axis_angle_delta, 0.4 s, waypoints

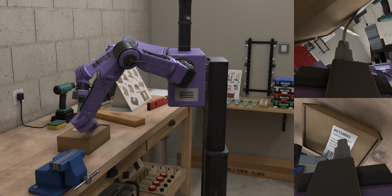R 555 111 1013, 8 32 -95, 26 -92 -29, 0. L 481 176 1002, 0 -96 -28, 70 -20 69, 0. Base. Camera 140 1843 1487, 5 -98 -22, -100 -5 0

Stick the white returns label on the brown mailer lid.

right position: 0.5 1.9 -3.5; rotation: 0.66 -0.74 0.16 1.3
left position: 0.1 0.0 -0.1; rotation: 0.25 0.97 0.01 1.5
